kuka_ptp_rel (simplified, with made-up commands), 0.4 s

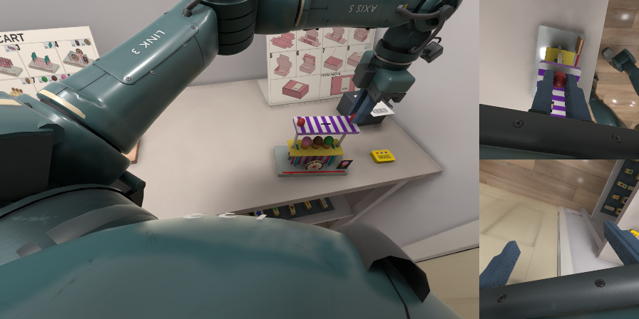R joints 151 70 -117 113 -60 111 -119, 331 -335 1143, 0 0 -100, 30 95 0, 110. L joints 102 1 -99 58 -75 89 -4, 542 -16 981, 0 1 -100, -86 -51 0, 16. Torso joints 357. Base. Head 31 53. Camera 93 38 1277, 52 31 -80, 51 -86 0

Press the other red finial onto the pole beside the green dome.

L: PTP_REL {A1 -0.41, A2 0.29, A3 -0.23, A4 0.70, A5 -0.26, A6 -0.56, A7 0.36}
L: GRIP(0.0)
